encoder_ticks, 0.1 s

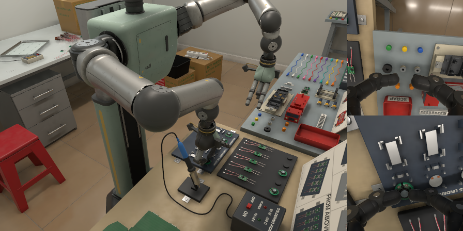R joints 92 23 -109 120 -70 -9 106, 392 -65 15, 1 4 -100, 19 98 4, 9, tips 0 -15 129, 23 104 128, 0 12 131, -23 104 128. L joints 118 53 -120 119 -76 11 61, 463 286 136, 1 0 -100, 2 100 0, 15, tips 0 17 129, 23 -103 129, 0 -16 130, -23 -102 129. Torso joints 687. Base. Camera 698 -694 711, -48 67 -57, 83 56 -4
3095,2314,803,3416,1246,1948,3252,9,0,-15,129,23,104,128,0,12,131,-23,104,128,3396,2656,681,3401,1183,2169,2748,15,0,17,129,23,-103,129,0,-16,130,-23,-102,129,687,0,0,2048

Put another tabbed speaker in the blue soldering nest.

3089,2315,799,3411,1250,1941,3246,0,0,-14,128,23,104,127,0,9,129,-23,104,127,3396,2656,681,3401,1183,2169,2747,16,0,18,128,23,-103,129,0,-16,130,-23,-102,130,687,0,0,2048
